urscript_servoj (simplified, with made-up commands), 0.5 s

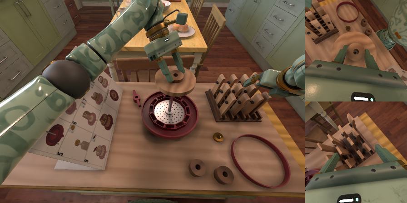R joints 56 73 -43 119 79 -99 96, 534 -421 194, 52 -23 -82, -42 -91 -1, 110. L joints 90 -3 -52 52 146 -135 -27, 521 -70 272, -46 -45 -76, -70 71 0, 51. Torso joints 238. Base. Head 1 51. Camera 186 1 546, 62 1 -78, 2 -100 0
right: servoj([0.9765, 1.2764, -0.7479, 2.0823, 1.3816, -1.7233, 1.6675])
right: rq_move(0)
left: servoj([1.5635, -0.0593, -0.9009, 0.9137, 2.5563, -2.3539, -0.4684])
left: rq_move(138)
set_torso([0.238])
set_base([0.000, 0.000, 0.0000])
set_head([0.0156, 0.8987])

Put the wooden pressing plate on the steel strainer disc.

left: servoj([1.4765, -0.0585, -0.8896, 0.9305, 2.4526, -2.3099, -0.5397])
left: rq_move(161)
set_base([0.000, 0.000, 0.0003])
